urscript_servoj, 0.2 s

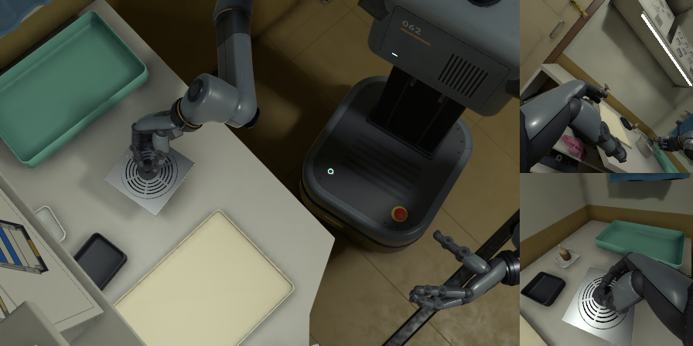R joints 1 51 -12 128 10 -95 135, 535 -374 104, 62 16 -77, 1 -98 -20, 2, tips 16 32 123, 24 57 125, 6 45 63, -14 43 56. L joints -34 60 -12 129 4 24 116, 414 181 144, 16 -98 -7, -98 -15 -16, 96, tips 17 13 122, 29 -106 124, 6 -107 125, -18 -107 121. Torso joints 592. Camera 745 34 1362, -24 -16 -96, -55 83 0
servoj([0.0223, 0.8863, -0.2124, 2.2337, 0.1813, -1.6661, 2.3648]) # right
rq_move(249) # right
set_thumb([0.016, 0.032, 0.123]) # right
set_index([0.024, 0.057, 0.125]) # right
set_middle([0.006, 0.045, 0.063]) # right
set_ring([-0.014, 0.043, 0.056]) # right
servoj([-0.5906, 1.0453, -0.2065, 2.2463, 0.0639, 0.4146, 2.0251]) # left
rq_move(0) # left
set_thumb([0.017, 0.013, 0.122]) # left
set_index([0.029, -0.106, 0.124]) # left
set_middle([0.006, -0.107, 0.125]) # left
set_ring([-0.018, -0.107, 0.121]) # left
set_torso([0.592])

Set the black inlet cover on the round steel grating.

servoj([0.0217, 0.8848, -0.2157, 2.2287, 0.1811, -1.6621, 2.3648]) # right
set_thumb([0.015, 0.032, 0.123]) # right
set_index([0.024, 0.058, 0.125]) # right
set_ring([-0.013, 0.043, 0.056]) # right
servoj([-0.5876, 1.0454, -0.2085, 2.2454, 0.0640, 0.4128, 2.0255]) # left
